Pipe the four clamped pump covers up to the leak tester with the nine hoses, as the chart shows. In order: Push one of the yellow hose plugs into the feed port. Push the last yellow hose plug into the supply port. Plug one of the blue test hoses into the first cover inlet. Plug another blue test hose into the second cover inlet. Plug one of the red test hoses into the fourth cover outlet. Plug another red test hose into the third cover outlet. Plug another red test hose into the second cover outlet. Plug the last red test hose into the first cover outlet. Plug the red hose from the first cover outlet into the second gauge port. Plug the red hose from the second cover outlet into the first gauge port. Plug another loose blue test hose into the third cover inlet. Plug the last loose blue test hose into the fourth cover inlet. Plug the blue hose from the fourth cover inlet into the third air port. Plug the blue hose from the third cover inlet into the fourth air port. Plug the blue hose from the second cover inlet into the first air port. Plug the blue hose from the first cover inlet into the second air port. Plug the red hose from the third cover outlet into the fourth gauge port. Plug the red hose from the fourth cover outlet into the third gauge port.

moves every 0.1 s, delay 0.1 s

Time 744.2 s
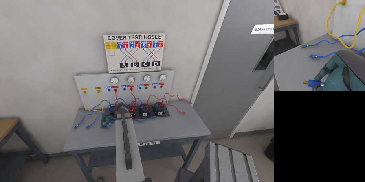C535 R434681400461580454438514577000t513536622i517557621m507532570r493529563l483529568e477636379 E436535

R488462493495501497500
R490461493496501497500
R493460495497502497500
R496460497497503498500
R501458499498503499500
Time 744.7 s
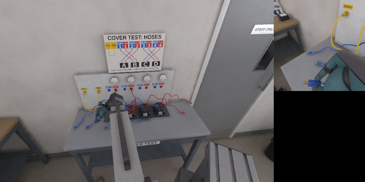C535 R429660396464579449441523577000t513536622i517557621m507532570r493529563l483529568e471617377 E436535

R505457501499502499500
R508456503499502500500
R509457504499502500500
R510457505500503500500
R510457505500503500500
